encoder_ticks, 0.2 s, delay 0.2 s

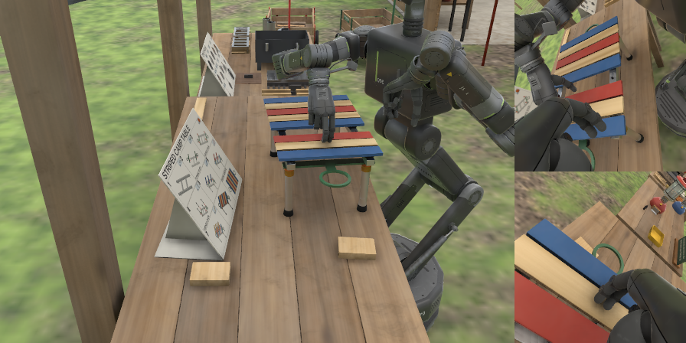R joints 86 3 -66 89 74 -83 13, 421 141 1039, -4 -10 -99, 35 93 -11, 58, tips 15 10 125, 23 83 126, 6 83 126, -10 40 66, -21 39 60. L joints 73 74 -28 106 124 -111 -38, 315 351 1147, 0 10 -99, -9 99 10, 58, tips 15 -10 124, 24 -83 125, 6 -84 125, -10 -40 66, -22 -39 60. Torso joints 283. Base. Camera 1196 1307 1717, -37 -78 -51, -90 43 -1
3021,2077,1294,3059,2894,1105,2194,58,15,10,125,23,83,126,6,83,126,-10,40,66,-21,39,60,2884,2886,1729,3255,3454,791,1611,58,15,-10,124,24,-83,125,6,-84,125,-10,-40,66,-22,-39,60,283,0,0,2048

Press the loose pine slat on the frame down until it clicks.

3016,2081,1292,3066,2891,1107,2195,58,15,10,125,23,83,126,6,83,126,-10,40,66,-22,39,59,2884,2885,1729,3255,3454,791,1612,59,15,-10,124,24,-84,125,6,-84,125,-10,-40,66,-21,-39,60,283,0,0,2048
